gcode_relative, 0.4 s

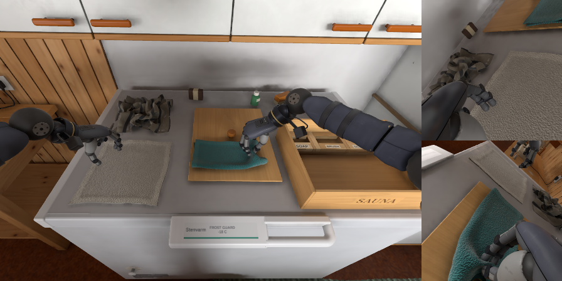R 582 -126 44, 0 0 -100, 1 100 0, 2, tips 14 37 124, 23 54 126, 7 55 125, -10 40 60, -21 39 54. L 543 350 64, 0 0 -100, -87 50 0, 59, tips 15 -10 125, 24 -84 125, 6 -84 125, -10 -40 66, -21 -39 60. Base. Head 0 45. Camera 132 25 542, 71 -1 -71, 0 -100 2

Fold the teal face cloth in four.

T1 G91 G1 X-0.1 Y3.5 Z29.0 A0.0 B0.0 C0.0 S0.0
T1 M100 (ring) 0.1 -0.1 -1.3
T1 M100 (little) -0.4 1.1 -1.4
T2 G91 G1 X0.0 Y0.0 Z0.0 A0.0 B0.0 C0.0 S58.8
